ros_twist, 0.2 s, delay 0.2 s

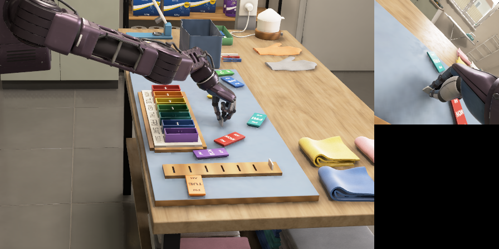R 629 1 50, 0 0 -100, 95 -30 0, 0, tips 12 31 105, 20 42 106, 5 44 106, -8 34 50, -18 34 46. Base. Camera -170 -1494 773, 38 83 -41, 92 -40 5

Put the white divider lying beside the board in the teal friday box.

twist: {linear: {x: -0.141, y: 0.030, z: 0.104}, angular: {x: 0.00, y: 0.00, z: -0.04}}
gripper: {position: 0.000}
thumb: {thumb_x: 0.000, thumb_y: 0.000, thumb_z: 0.000}
index: {index_x: 0.000, index_y: 0.000, index_z: 0.000}
middle: {middle_x: 0.000, middle_y: 0.000, middle_z: 0.000}
ring: {ring_x: 0.000, ring_y: 0.000, ring_z: 0.000}
little: {little_x: 0.000, little_y: 0.000, little_z: 0.000}
cmd_vel: {linear: {x: 0.000, y: 0.000}, angular: {z: 0.00}}
